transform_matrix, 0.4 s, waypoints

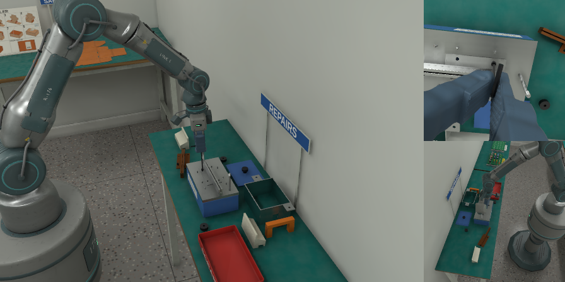R 519 217 169, 4 0 -100, 1 100 0, 3. Base. Camera 438 -901 898, 9 84 -53, 99 -13 -3
matrix: -0.999 0.014 0.038 0.519 0.014 1.000 -0.004 0.217 -0.038 -0.004 -0.999 0.169; gripper: 0.003
base: 0.000 0.000 0.000

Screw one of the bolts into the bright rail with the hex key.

matrix: -0.606 -0.795 0.019 0.520 -0.795 0.607 0.023 0.215 -0.030 -0.001 -1.000 0.169; gripper: 0.000
